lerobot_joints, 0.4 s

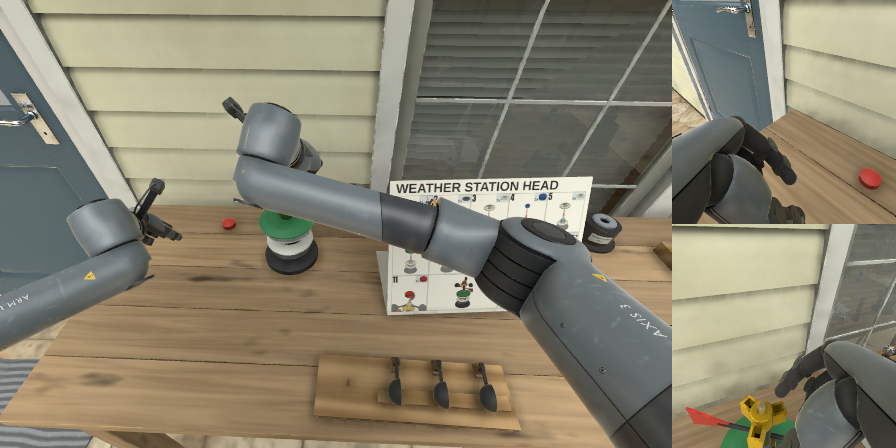R joints 75 12 -64 81 31 -89 127, 650 154 1030, 27 43 -86, 77 -63 -8, 31, tips 17 14 124, 26 78 125, 6 43 75, -13 40 66. L joints 4 77 -24 118 26 -62 125, 578 406 918, 45 -28 -85, -44 -90 6, 10, tips 17 -28 124, 25 -65 125, 6 -44 75, -13 -40 67. Torso joints 643. Base. Head 5 44. Camera 132 8 1402, 72 6 -69, 8 -100 0
{"right_j1.pos": 74.9, "right_j2.pos": 12.5, "right_j3.pos": -63.9, "right_j4.pos": 80.8, "right_j5.pos": 30.8, "right_j6.pos": -89.2, "right_j7.pos": 127.3, "right_grip.pos": 32, "right_thumb_x.pos": 16.8, "right_thumb_y.pos": 13.7, "right_thumb_z.pos": 123.7, "right_index_x.pos": 26.4, "right_index_y.pos": 78.4, "right_index_z.pos": 125.1, "right_middle_x.pos": 5.6, "right_middle_y.pos": 43.5, "right_middle_z.pos": 74.9, "right_ring_x.pos": -13.1, "right_ring_y.pos": 40.4, "right_ring_z.pos": 66.4, "left_j1.pos": 4.4, "left_j2.pos": 77.5, "left_j3.pos": -23.9, "left_j4.pos": 117.8, "left_j5.pos": 25.7, "left_j6.pos": -62.5, "left_j7.pos": 125.0, "left_grip.pos": 11, "left_thumb_x.pos": 16.9, "left_thumb_y.pos": -27.7, "left_thumb_z.pos": 123.6, "left_index_x.pos": 25.1, "left_index_y.pos": -64.9, "left_index_z.pos": 124.9, "left_middle_x.pos": 5.6, "left_middle_y.pos": -43.8, "left_middle_z.pos": 74.8, "left_ring_x.pos": -13.1, "left_ring_y.pos": -40.2, "left_ring_z.pos": 67.2, "t1.pos": 643.0, "forward.pos": 0.0, "left.pos": 0.0, "turn_left.pos": 0.0, "pan.pos": 4.6, "tilt.pos": 43.8}

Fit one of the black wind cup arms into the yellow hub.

{"right_j1.pos": 68.5, "right_j2.pos": 24.4, "right_j3.pos": -58.1, "right_j4.pos": 101.6, "right_j5.pos": 30.7, "right_j6.pos": -99.0, "right_j7.pos": 127.2, "right_grip.pos": 32, "right_thumb_x.pos": 17.0, "right_thumb_y.pos": 13.5, "right_thumb_z.pos": 123.7, "right_index_x.pos": 26.8, "right_index_y.pos": 78.1, "right_index_z.pos": 125.1, "right_middle_x.pos": 5.6, "right_middle_y.pos": 44.0, "right_middle_z.pos": 74.3, "right_ring_x.pos": -13.3, "right_ring_y.pos": 40.3, "right_ring_z.pos": 65.9, "left_j1.pos": 8.0, "left_j2.pos": 78.4, "left_j3.pos": -30.1, "left_j4.pos": 124.3, "left_j5.pos": 26.1, "left_j6.pos": -61.9, "left_j7.pos": 114.6, "left_grip.pos": 11, "left_thumb_x.pos": 16.3, "left_thumb_y.pos": -27.2, "left_thumb_z.pos": 123.7, "left_index_x.pos": 24.8, "left_index_y.pos": -65.2, "left_index_z.pos": 125.0, "left_middle_x.pos": 5.6, "left_middle_y.pos": -44.2, "left_middle_z.pos": 74.1, "left_ring_x.pos": -13.2, "left_ring_y.pos": -40.2, "left_ring_z.pos": 66.4, "t1.pos": 643.8, "forward.pos": 0.0, "left.pos": 0.0, "turn_left.pos": 0.0, "pan.pos": 4.7, "tilt.pos": 43.8}
